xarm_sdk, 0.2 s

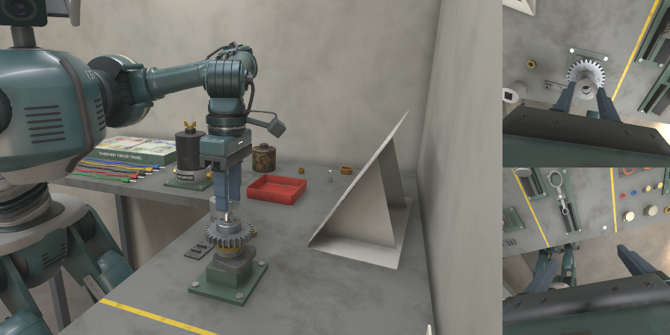R 331 -368 348, 0 0 -100, 0 -100 0, 110. L 451 20 167, -1 0 -100, 0 -100 0, 40. Base. Camera 709 -505 406, -36 89 -29, 93 38 -1
right.set_servo_cartesian([330.9, -368.4, 348.1, 180.0, 0.0, 0.0])
right.set_gripper_position(850)
left.set_servo_cartesian([450.6, 19.8, 167.0, 179.9, 0.4, -0.2])
left.set_gripper_position(313)
base.move(0.0, 0.0, 0.0)

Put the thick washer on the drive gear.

right.set_servo_cartesian([330.9, -368.4, 348.0, 180.0, 0.0, 0.0])
left.set_servo_cartesian([450.6, 19.8, 161.0, 179.9, 0.5, -0.2])
left.set_gripper_position(237)
base.move(-0.1, 0.0, 0.0)
